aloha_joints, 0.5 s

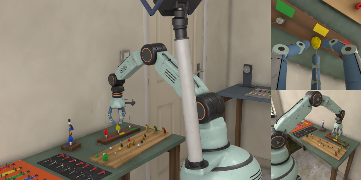R joints 10 42 74 2 56 -101, 582 -102 84, 0 1 -100, 0 100 1, 31, tips 0 -23 146, 20 11 147, -20 12 146. Torso joints 265. Base. Camera -676 1250 679, 62 -75 -22, -77 -63 -2
[0.172, 0.733, 1.292, 0.037, 0.975, -1.762, 0.21, 0.000, -0.023, 0.146, 0.020, 0.011, 0.147, -0.020, 0.012, 0.146, 0.265, 0.000, 0.000, 0.000]

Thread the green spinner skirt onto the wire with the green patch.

[0.163, 0.598, 1.252, 0.032, 1.151, -1.745, 0.22, 0.000, -0.023, 0.146, 0.021, 0.012, 0.147, -0.020, 0.012, 0.146, 0.265, 0.000, 0.000, 0.000]
